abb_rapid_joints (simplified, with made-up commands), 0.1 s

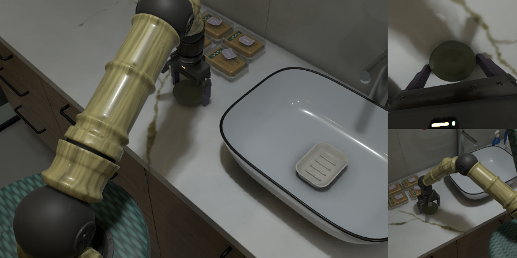R joints -18 65 15 74 -19 43 39, 600 262 14, -1 0 -100, 1 100 0, 110. Torso joints 701. Camera 2 -358 880, 45 46 -77, 70 -71 -1
MoveAbsJ [-17.8,65.3,14.8,74.0,-19.2,43.4,38.9], v10, fine, tool0;
g_MoveTo 110.0;
Set_torso [701.4];

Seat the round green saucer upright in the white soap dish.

MoveAbsJ [-17.9,65.3,14.7,73.9,-19.2,43.8,39.0], v10, fine, tool0;
g_MoveTo 70.0;
